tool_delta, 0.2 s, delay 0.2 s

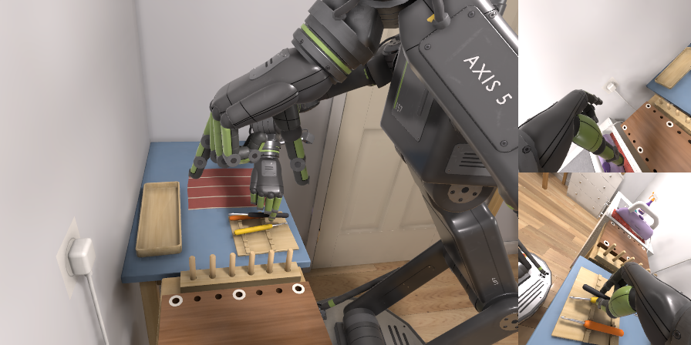R 63 506 668, 0 100 0, 6 0 -100, 0, tips 15 36 124, 16 58 126, 7 44 66, -10 41 59, -21 40 53. L 1 188 321, 0 100 0, 100 0 -1, 72, tips 15 12 123, 15 -106 124, 6 -43 75, -10 -40 66, -22 -39 60. Base. Camera 565, 3 50 86, 100 -7 0

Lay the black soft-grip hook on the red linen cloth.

R478462501500500534499t501506498i501494498m500500500r499501499l500500501 L500500500500500500499t500500500i500500500m500500500r500500500l500500500 B500500500
